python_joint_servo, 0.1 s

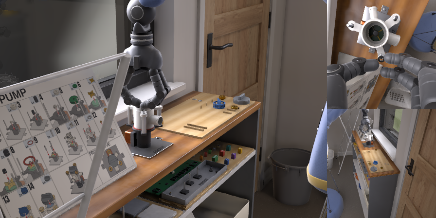R joints 130 -5 -113 101 -56 34 0, 607 253 1007, 0 0 -100, -95 -32 0, 5, tips 0 -16 158, 15 14 161, -15 8 159. Torso joints 578. Camera -175 1274 1427, 54 -78 -32, -82 -57 0
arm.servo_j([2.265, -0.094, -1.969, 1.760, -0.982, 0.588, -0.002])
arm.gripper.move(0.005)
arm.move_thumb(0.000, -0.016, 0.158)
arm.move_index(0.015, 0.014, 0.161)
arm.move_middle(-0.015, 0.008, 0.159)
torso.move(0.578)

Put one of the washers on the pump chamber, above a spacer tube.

arm.servo_j([2.264, -0.099, -1.978, 1.763, -0.968, 0.583, 0.006])
arm.gripper.move(0.000)
arm.move_thumb(0.000, -0.013, 0.157)
arm.move_index(0.015, 0.010, 0.159)
